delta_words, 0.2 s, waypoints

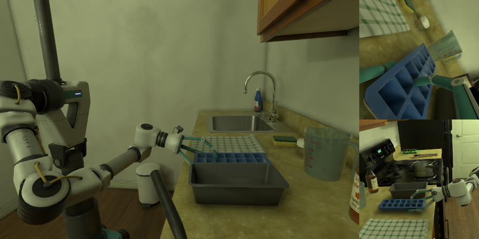R 128 294 647, 94 29 -15, 1 -48 -88, 66, tips 0 -52 201, -6 -2 192, -51 32 201. Base. Camera 337, -1 22 98, 100 5 0

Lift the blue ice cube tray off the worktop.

R left 1 up 34 near 2 tipaway 0 close 15t500520498i488491492m522485499 B500500500
